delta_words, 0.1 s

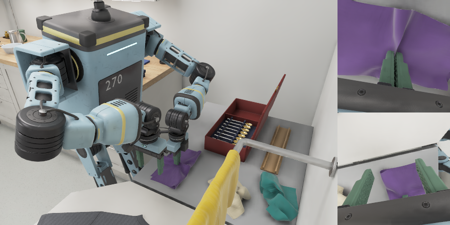R -78 607 670, 0 100 0, -86 0 52, 70. L 17 720 827, 0 100 1, 52 -1 85, 2. Base. Camera 750, -1 50 86, 100 2 0

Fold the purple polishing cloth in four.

R right 0 tipaway 0 L up 18 tipaway 0 close 1 B500500500
